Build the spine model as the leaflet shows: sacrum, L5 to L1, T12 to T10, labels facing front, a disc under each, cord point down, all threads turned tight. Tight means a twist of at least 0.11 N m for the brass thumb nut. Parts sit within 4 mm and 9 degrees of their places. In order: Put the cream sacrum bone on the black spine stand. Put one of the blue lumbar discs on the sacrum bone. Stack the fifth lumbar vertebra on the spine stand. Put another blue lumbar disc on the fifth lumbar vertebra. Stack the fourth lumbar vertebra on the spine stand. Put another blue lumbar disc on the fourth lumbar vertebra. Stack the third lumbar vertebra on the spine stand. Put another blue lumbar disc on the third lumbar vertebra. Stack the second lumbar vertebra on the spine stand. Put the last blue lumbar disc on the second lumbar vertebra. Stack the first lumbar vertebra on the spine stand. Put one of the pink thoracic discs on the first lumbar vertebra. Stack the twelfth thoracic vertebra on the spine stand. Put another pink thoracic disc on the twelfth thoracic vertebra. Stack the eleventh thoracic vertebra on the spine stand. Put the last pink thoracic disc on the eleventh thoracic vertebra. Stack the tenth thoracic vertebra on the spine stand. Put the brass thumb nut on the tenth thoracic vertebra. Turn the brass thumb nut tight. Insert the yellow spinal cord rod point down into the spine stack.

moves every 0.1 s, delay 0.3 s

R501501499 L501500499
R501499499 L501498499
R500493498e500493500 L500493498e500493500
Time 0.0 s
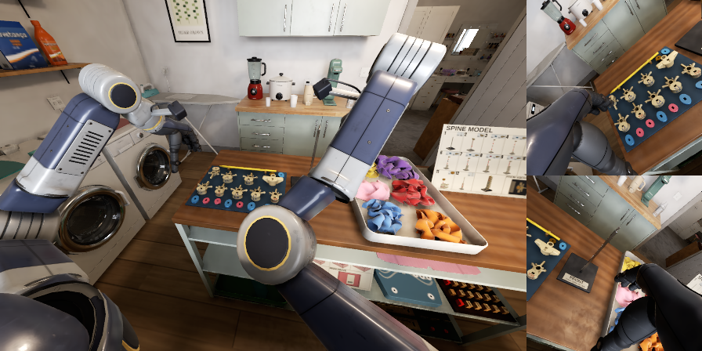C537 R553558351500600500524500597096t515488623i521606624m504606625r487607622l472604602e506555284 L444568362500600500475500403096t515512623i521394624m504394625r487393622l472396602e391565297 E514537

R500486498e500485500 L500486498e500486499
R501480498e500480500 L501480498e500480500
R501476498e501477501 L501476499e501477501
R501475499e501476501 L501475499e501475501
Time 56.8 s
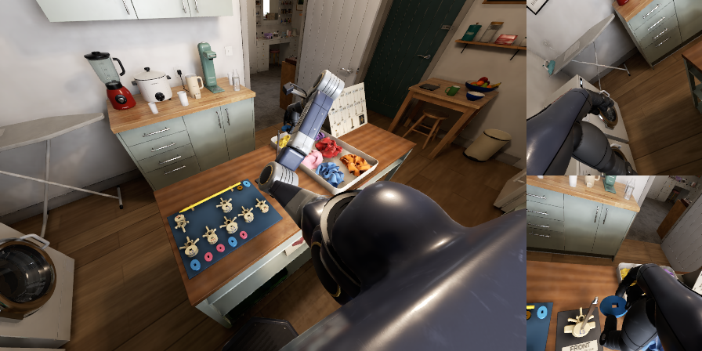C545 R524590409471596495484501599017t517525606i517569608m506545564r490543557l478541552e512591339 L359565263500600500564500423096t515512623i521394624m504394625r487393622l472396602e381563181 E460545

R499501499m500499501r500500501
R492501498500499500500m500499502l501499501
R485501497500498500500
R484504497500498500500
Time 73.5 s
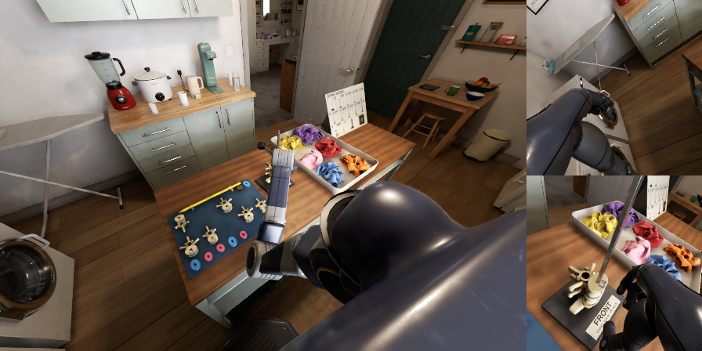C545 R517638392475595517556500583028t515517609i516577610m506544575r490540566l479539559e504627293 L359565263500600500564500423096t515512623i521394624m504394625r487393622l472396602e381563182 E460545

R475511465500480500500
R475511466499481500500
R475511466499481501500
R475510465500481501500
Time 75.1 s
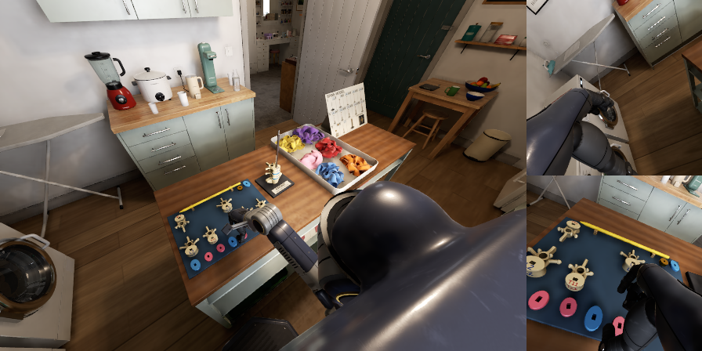C545 R471657329476596484447501585032t516514608i516579609m506544574r490540566l479539560e555633266 L359566263500600500564500423096t515512623i521394624m504394625r487393622l472396602e381563182 E460545

hold
hold
R501507501500499500500
R501514501500497500500
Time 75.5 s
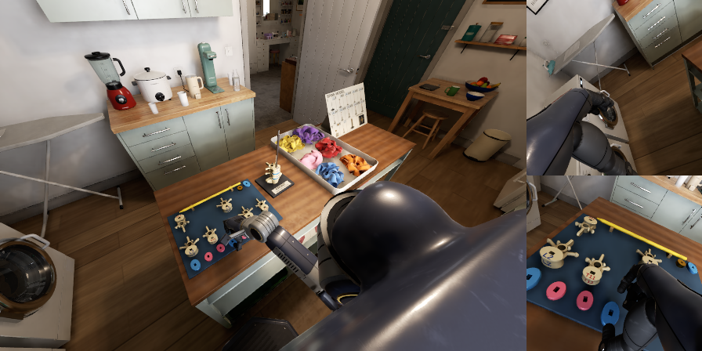C545 R470662327476596484445500583032t515514608i516579609m506544574r490540566l479539560e556632266 L359566263500600500564500423096t515512623i521394624m504394625r487393622l472396602e381563182 E460545

R500517500
R500517500500499500500
R501514500
R501509500
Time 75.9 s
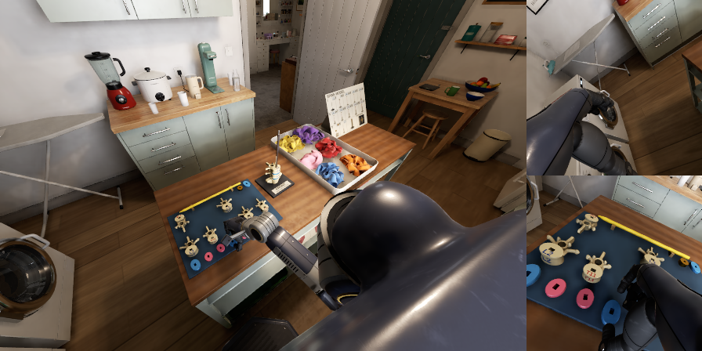C545 R470664327476596483443500582032t515514608i516579609m506544574r490540566l479539560e557632266 L359566263500600500564500423096t515512623i521394624m504394625r487393622l472396602e381563182 E460545

R501505499
hold
hold
Rt501503499i501496499
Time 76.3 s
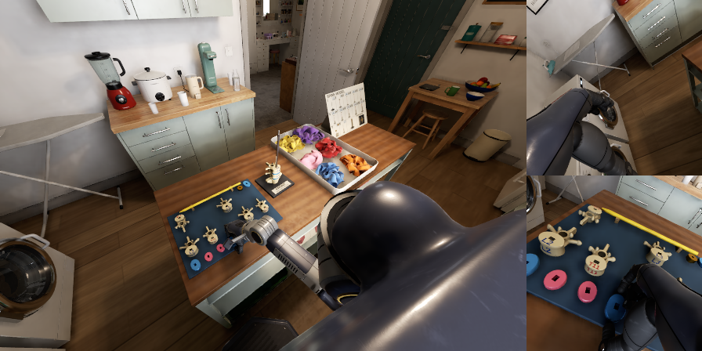C545 R470670327476596483442500582032t516514608i516579609m506544574r490540566l479539560e557632266 L359566263500600500564500423096t515512623i521394624m504394625r487393622l472396602e381563182 E460545

Rt501505499i501495499
hold
Rt500506500i500495500
Rt500501500i500499500
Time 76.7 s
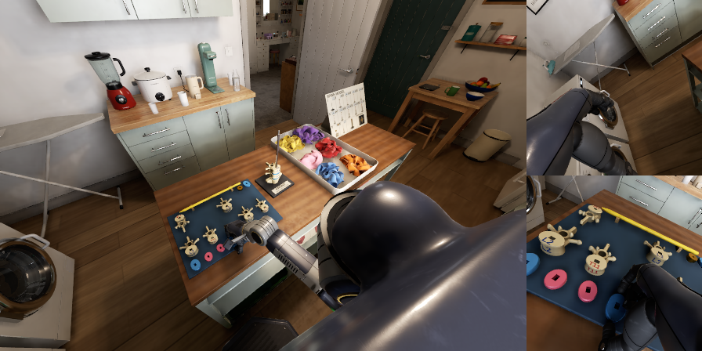C545 R470670327476596483442501582029t516516607i516577608m506544574r490540566l479539560e558632266 L359566263500600500564500423096t515512623i521394624m504394625r487393622l472396602e381563182 E460545

Rt500503499i500496499m500500498r500500499l500500499
Rt500506498i501493497m500500497r500500497l500500497
Rt500507498i501492497m500500497l501500497
Rt500507499i501492498m500500497r500500497
Rt501508499m500500497r500500497l501501497
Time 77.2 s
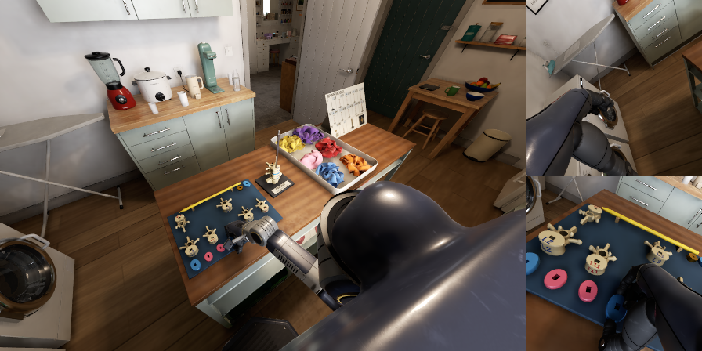C545 R470670327476596483442500582025t516519606i516574608m506544573r490540565l479539559e558632266 L359566263500600500564500423096t515512623i521394624m504394625r487393622l472396602e381563182 E460545

R501500500m500500497
R501495500t501508498m500500497r500500497
R501488500m500500497r500501497l500500498
R502478503500501500500
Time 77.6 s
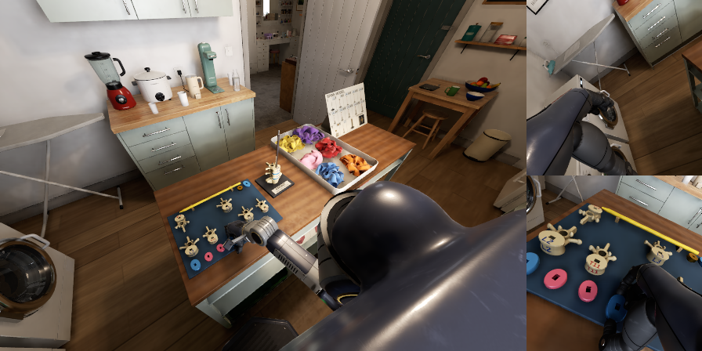C545 R470670327476596483442500582024t516520607i516573608m506544570r490540561l479540555e558632266 L359566263500600500564500423096t515512623i521394624m504394625r487393622l472396602e381563182 E460545

R506470508500504500500m500500497r500501497l500500498
R513466518500510500500
R520466528500515500500
R523468532500518500500m500501498r500501499l500501499
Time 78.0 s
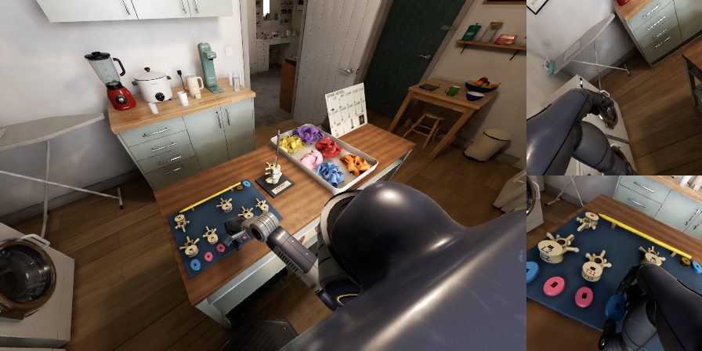C545 R470663328476596483443500582024t517520607i516573608m506544566r490541558l479540553e556632266 L359566263500600500564500423096t515512623i521394624m504394625r487393622l472396602e381563182 E460545

R524469532500519500500
R523470532500519500500
R522471532500519500500r499501499l500501499
R522472531500519499500
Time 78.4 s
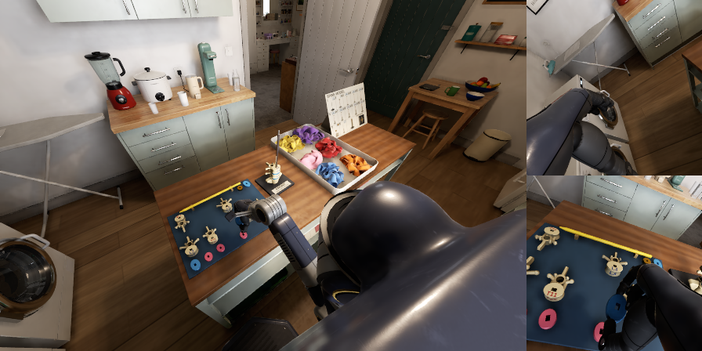C545 R479648340473596489464500593024t517520607i516573608m506544564r490541557l479541552e547635266 L359566263500600500564500423096t515512623i521394624m504394625r487393622l472396602e381563182 E460545

R522472530500518499500e444495521
R521471530500518500500
R521472530500519500500
R522472530500519499500
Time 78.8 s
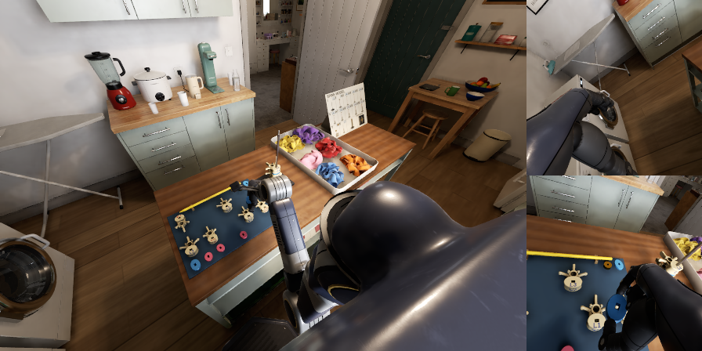C545 R489633356470596498495500600024t517520607i516573608m506545563r490542556l478542551e521635274 L359566263500600500564500423096t515512623i521394624m504394625r487393622l472396602e381563182 E460545

R521472530500518499500
R521471530501519499500
R521471530501519500500
R522471531501519500500
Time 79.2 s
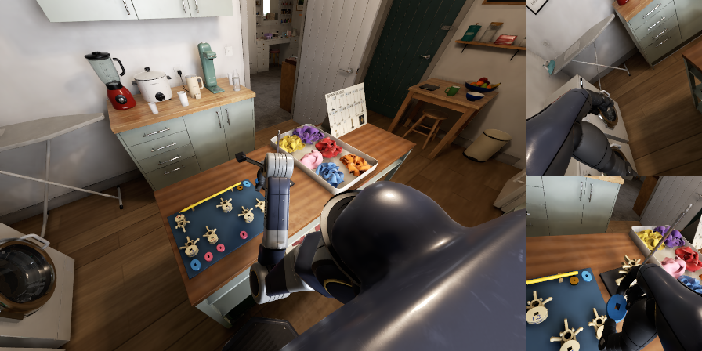C545 R499621370471596506523501597024t517520607i516573608m506545563r490542556l478542551e501628288 L359566263500600500564500423096t515512623i521394624m504394625r487393622l472396602e381563182 E460545

R522472531500519500500
R522471531500519500500
R522470532501518499500
R522470532501518499500
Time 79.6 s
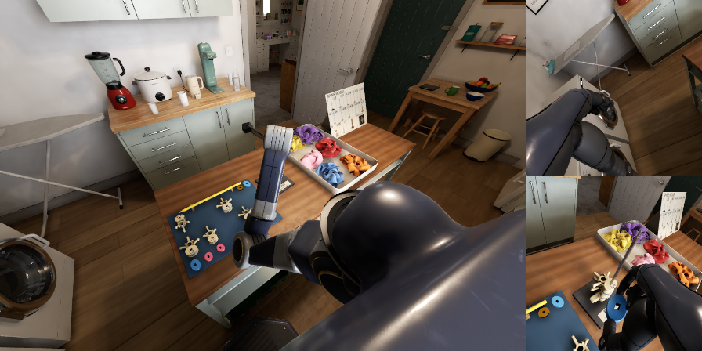C545 R507609382474596513547501588024t517520606i516573608m506545563r490542556l478542551e494619300 L359566263500600500564500423096t515512623i521394624m504394625r487393622l472396602e381563182 E460545

R521471531501518500500
R517477525501514500500
R513484517501510500500
R507492508
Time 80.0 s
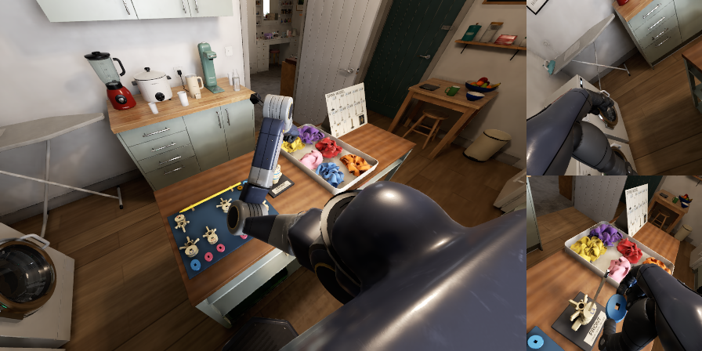C545 R517594398479596521572501570024t517520606i516573608m506545563r490542556l478542551e490602319 L360566263500600500564500423096t515512623i521394624m504394625r487393622l472396602e381563182 E460545

hold
hold
hold
R501501499
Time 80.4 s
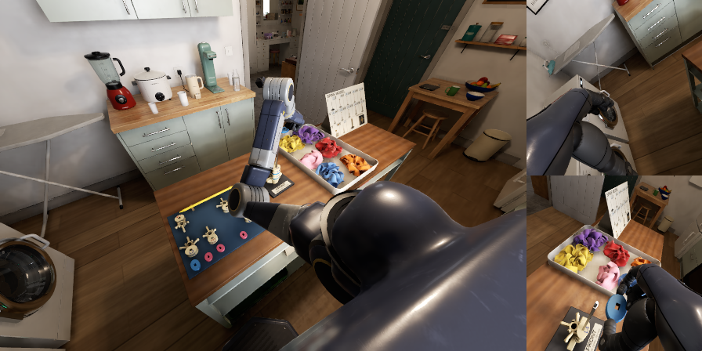C545 R521590403481595523578500563024t517520606i516573608m506545563r490542556l478542551e491597324 L360566263500600500564500423096t515512623i521394624m504394625r487393622l472396602e381563181 E460545

hold
R501502499
hold
R501501499
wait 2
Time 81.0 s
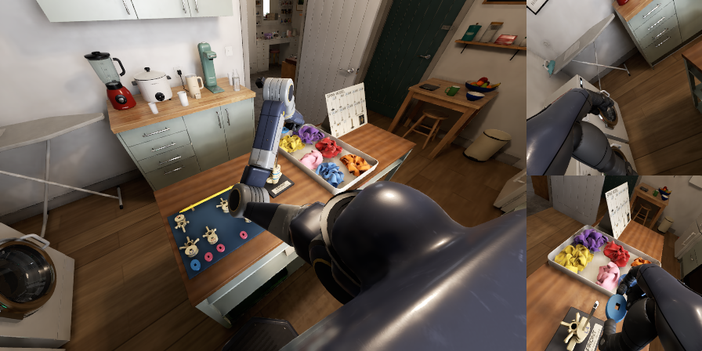C545 R521590403481595523578500563024t517520606i516573608m506545563r490542556l478542551e491598323 L360566263500600500564500423096t515512623i521394624m504394625r487393622l472396602e381563182 E460545

R496501506
R491501512
R490504513500499500500
R492507510t499507498r500501500
R496508505
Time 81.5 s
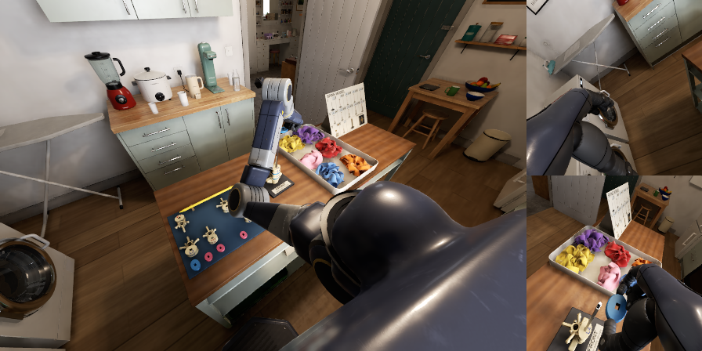C545 R519590405481595523577500563024t517520606i516573608m506545563r490542556l478542551e491597324 L360566263500600500564500423096t515512623i521394624m504394625r487393622l472396602e381563182 E460545

R500507501
hold
hold
hold
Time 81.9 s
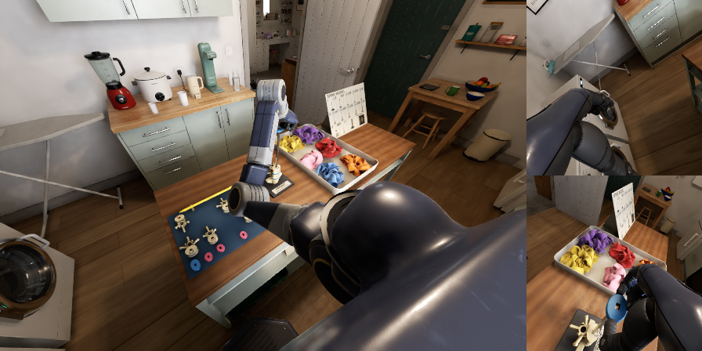C545 R516593408481596523577500564024t516520606i516573608m506545563r490543556l478542550e491597324 L360566263500600500564500423096t515512623i521394624m504394625r487393622l472396602e381563181 E460545

R501505499
R501509499
R501511499
R501513499
R501518499
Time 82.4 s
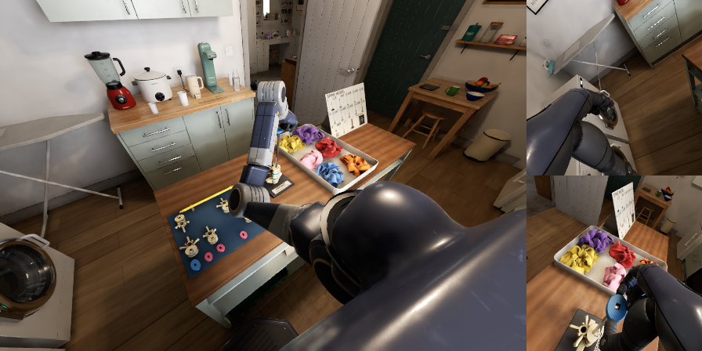C545 R516594409481595523577500564024t516520606i516573608m506545563r490543556l478542550e491598323 L360566263500600500564500423096t515512623i521394624m504394625r487393622l472396602e381563181 E460545

R501523499
R501534499
R501544499
R501549499e506523480
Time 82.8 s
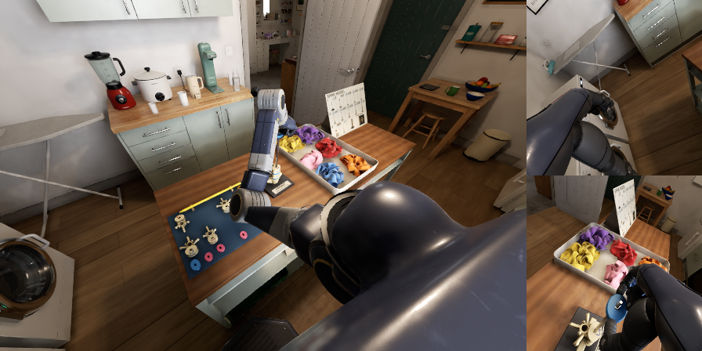C545 R516601409481595523577500564024t516520606i516573608m506545563r490543556l478542550e492603320 L360566263500600500564500423096t515512623i521394624m504394625r487393622l472396602e381563181 E460545

R501550499
R501550499
R501548499
R501539499
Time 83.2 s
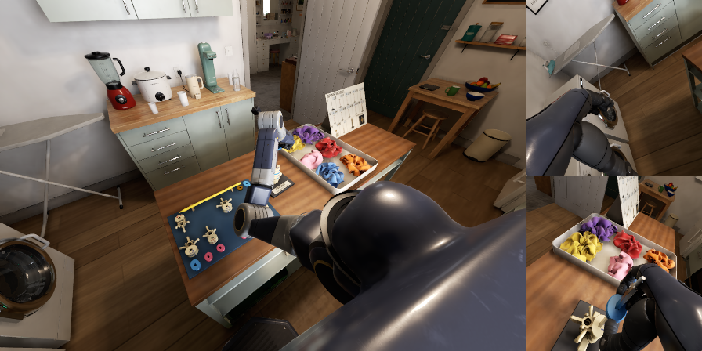C545 R516620409481596523577500564024t516520606i516573608m506545563r490543556l478542550e495613312 L360566263500600500564500423096t515512623i521394624m504394625r487393622l472396602e381563181 E460545

R501530499
R501519499
R501510499t500505499i501494498
R501504499t500502500i500498500
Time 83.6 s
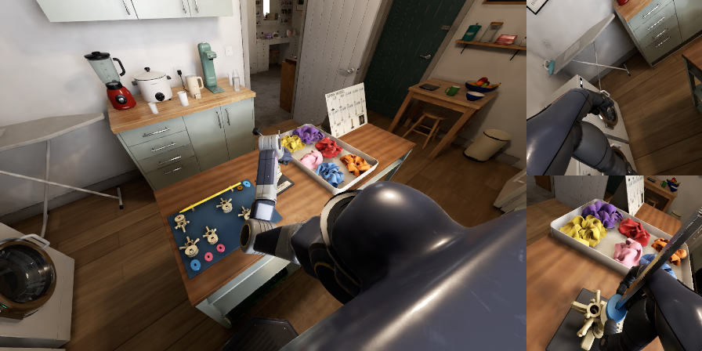C545 R516637409481595523577500564024t516520606i516573608m506545563r490543556l478542550e498618307 L360566263500600500564500423096t515512623i521394624m504394625r487393622l472396602e381563181 E460545

R501502499t500499500i500501500
Rt498498500i499502500
Rt499496500i500503500
Rt497495502i499504501
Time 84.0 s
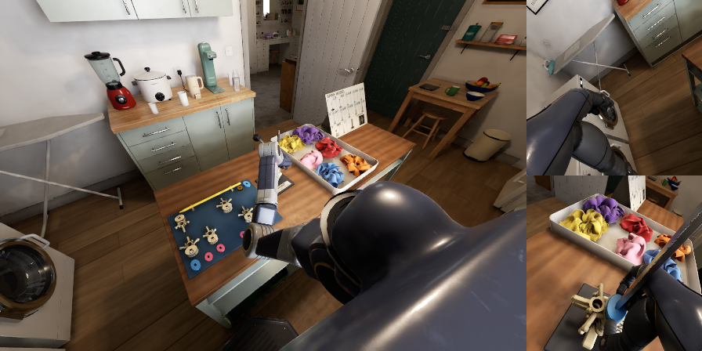C545 R516642409481595523577500564024t516520607i516573608m506545563r490543556l478542550e500620305 L360566263500600500564500423096t515512623i521394624m504394625r487393622l472396602e381563182 E460545

Rt500495503i499506503m500499505r500498504l500498504
Rt500497502i499506503m500498507r500499504l500499503
Rt501499501i499502501m500498508r500498507l501498506
Rm500500506r500500504l501499503
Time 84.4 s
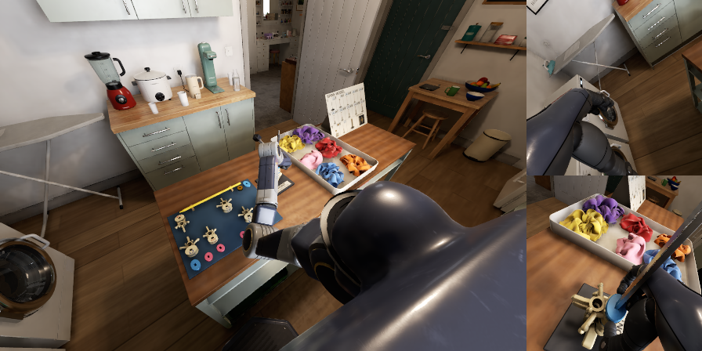C545 R516642409481596523577500564029t515516607i516576608m506545563r490543556l478542550e500620305 L360566263500600500564500423096t515512623i521394624m504394625r487393622l472396602e381563182 E460545

Ri500499500m500501504r500500504l500500502
Ri500499500m500501503r500500502l500500502
Rr500500502
hold
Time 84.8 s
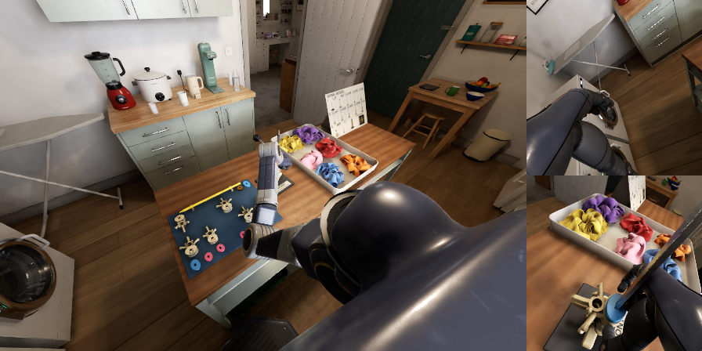C545 R516643409481596523577500564033t515513609i515581610m506543571r490541562l478539556e500620305 L360566263500600500564500423096t515512623i521394624m504394625r487393622l472396602e381563182 E460545

Rr500500501l501500502
Rr500499501
R501500500
Rr500499501
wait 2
R502492496
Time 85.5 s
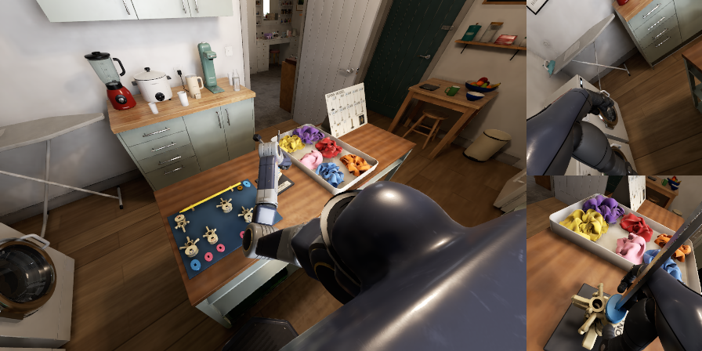C545 R516642409481595523577500564033t515513609i515580610m506544574r490540566l479539559e500620305 L360566263500600500564500423096t515512623i521394624m504394625r487393622l472396602e381563182 E460545

R505483492
R508478480
R507481469
R488495467500501500500
R467509471500502500500
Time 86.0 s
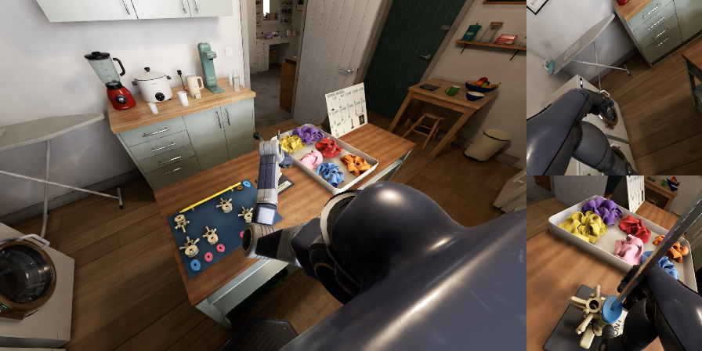C545 R517637406481595523577500564033t515513609i515580610m506544574r490540566l479539560e499621304 L360566263500600500564500423096t515512623i521394624m504394625r487393622l472396602e381563181 E460545

R456516474499502500500
R454518475499502500500
R455518475e496505477
R456516475500501500500
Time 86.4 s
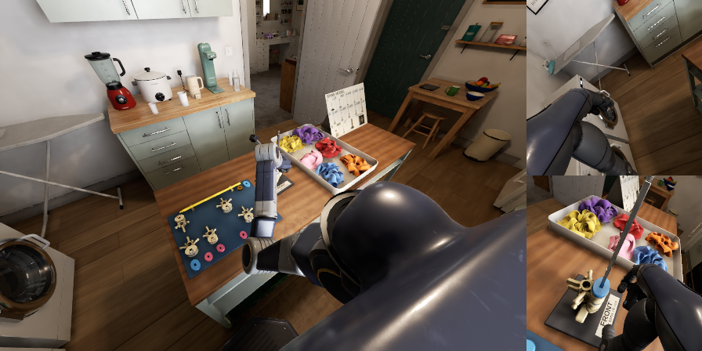C545 R509636393481595524578500563033t515513609i515580610m506544574r490540566l479539560e499625293 L359566263500600500564500423096t515512623i521394624m504394625r487393622l472396602e381563182 E460545

R456516475499502500500
R455517475499502500500
R455517475
R455517475500501500500
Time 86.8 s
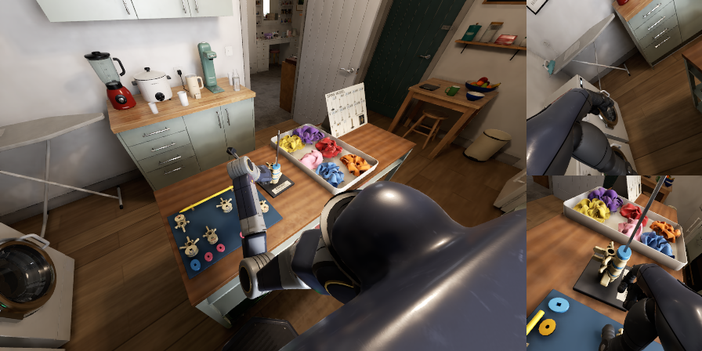C545 R489643382482595524580500561033t515513609i515580610m506544574r490540566l479539560e498627284 L359565263500600500564500423096t515512623i521394624m504394625r487393622l472396602e381563182 E460545

R457518476500502501500
R462519479
R475521486499501500500
R489520493
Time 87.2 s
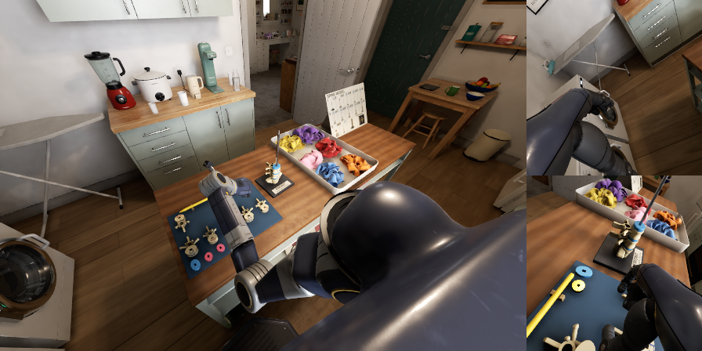C545 R469651372483595524581500558033t515513609i515580610m506544574r490540566l479539560e496626280 L359565263500600500564500423096t515512623i521394624m504394625r487393622l472396602e381563182 E460545

R498513498
R501505499
hold
hold
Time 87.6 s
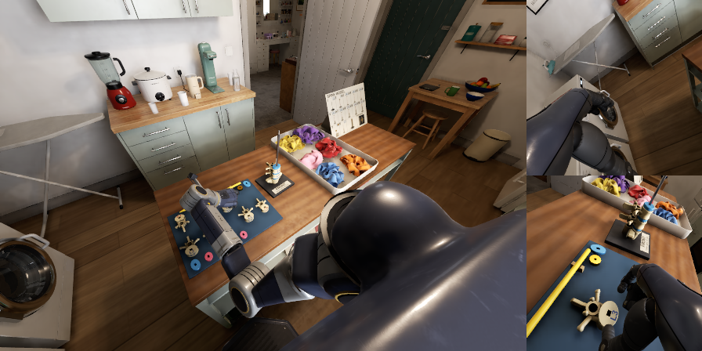C545 R460659367484596524582500557033t515513609i515580610m506544574r490540566l479539560e495626279 L360566263500600500564500423096t515512623i521394624m504394625r487393622l472396602e381563182 E460545

R501506500
R501513501
R501517501
R501516500
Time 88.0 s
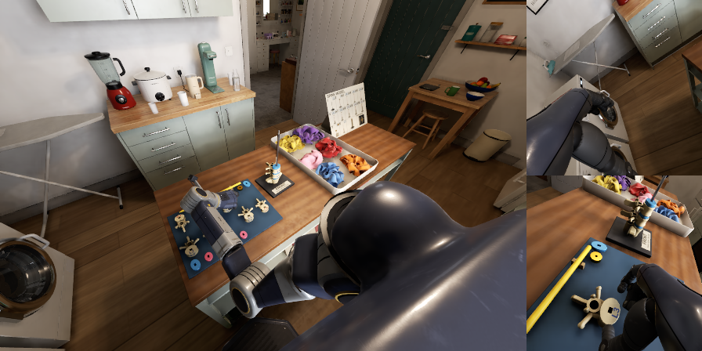C545 R459659367483596524582500557033t515513609i515580610m506544574r490540566l479539560e495626279 L360566263500600500564500423096t515512623i521394624m504394625r487393622l472396602e381563182 E460545

R501513500
R501509500
hold
R501502499
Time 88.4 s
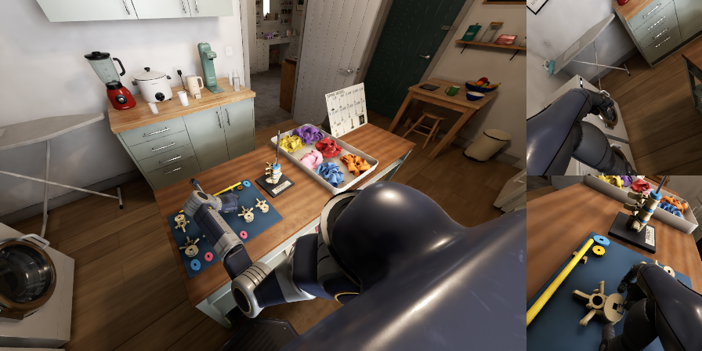C545 R459666367483596524582500557033t515513609i515580610m506544574r490540566l479539560e496626279 L360565263500600500564500423096t515512623i521394624m504394625r487393622l472396602e381563182 E460545

Rt501504497i501496497
Rt501509498i501493499
Rt500503499i500498499m500500499r500500499
Rt500504500i500497500m500500497r500500497l500500498
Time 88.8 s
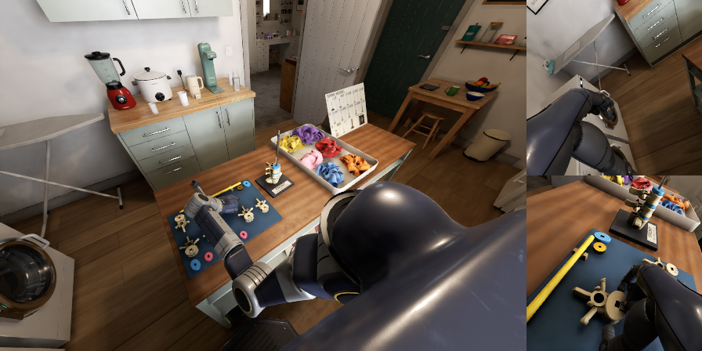C545 R459667367483596524582500557033t515514609i515580610m506544574r490540566l479539560e496626279 L359565263500600500564500423096t515512623i521394624m504394625r487393622l472396602e381563182 E460545

Rt500506499i501494498
Rm500500497r500500497l501500497
Rt501509497i501491496m500500497r500500497
Rm500500497l501501498
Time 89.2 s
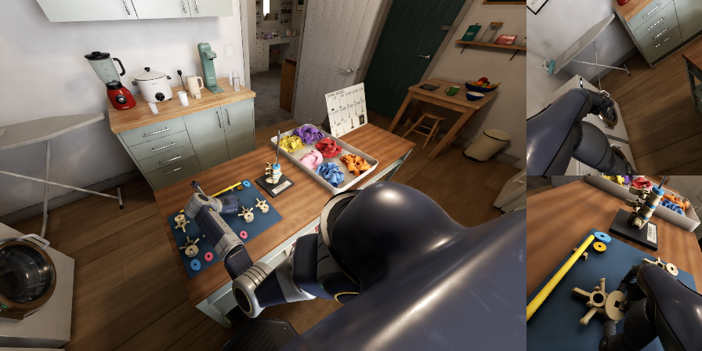C545 R459667367483596524582500557027t516518608i516577609m506544573r490540565l479539559e496626279 L359566263500600500564500423096t515512623i521394624m504394625r487393622l472396602e381563182 E460545

R501500500m500500497r500500497l500500498
R501495500i501492498m500500497l500500498
R501489500m500500497r500501497l500500498
R502479501
R505470503m500501497r500501498l500501498
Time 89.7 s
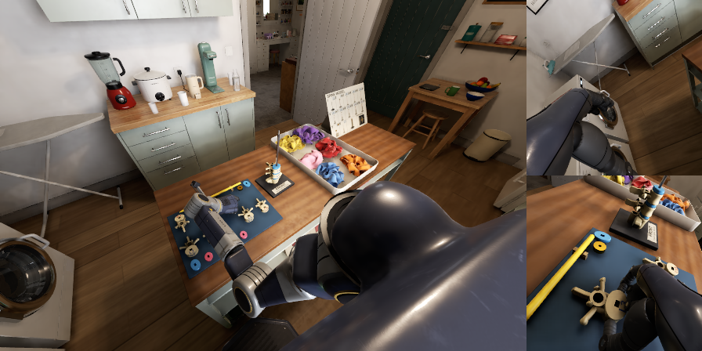C545 R460667367483596524582500557025t516519607i516575607m506544567r490540560l479540555e496626279 L360565263500600500564500423096t515512623i521394624m504394625r487393622l472396602e381563182 E460545

R513462508e493495502
R521457514500499500500r500501498l500501498e492494505
R525455516
R526456517500499500500
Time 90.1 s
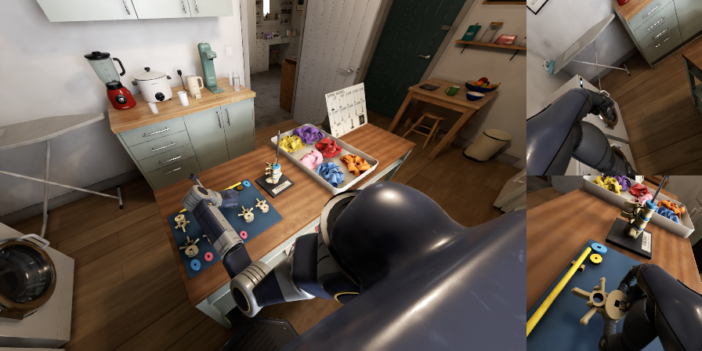C545 R462654369483596524582500557025t516519607i516575608m506545563r490541558l478541552e494625279 L360566263500600500564500423096t515512623i521394624m504394625r487393622l472396602e381563182 E460545

R526457518r499502499l500501499
R526456518
R526456517501499500500
R526456517
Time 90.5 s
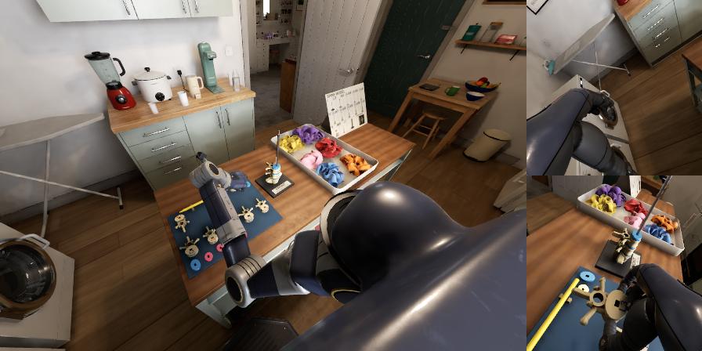C545 R471637375483596523581500559025t516519607i516575608m506545563r490542556l478541551e491623283 L360566263500600500564500423096t515512623i521394624m504394625r487393622l472396602e381563182 E460545

R526456518500499500500
R526456518500499500500
R526457517
R526457517500499500500e490472529
